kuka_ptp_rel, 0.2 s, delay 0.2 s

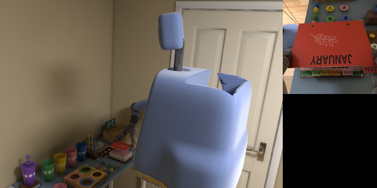R joints 53 61 -77 63 -70 38 91, 683 -548 87, -5 71 -71, 99 -3 -10, 143, tips 0 -79 177, 15 80 176, -15 93 176. Torso joints 921. Base. Camera -346 992 1034, 48 -84 -26, -86 -51 6

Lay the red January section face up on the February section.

PTP_REL {A1 0.07, A2 -0.14, A3 -0.08, A4 -0.16, A5 -0.08, A6 -0.23, A7 0.18}
GRIP(128.7)
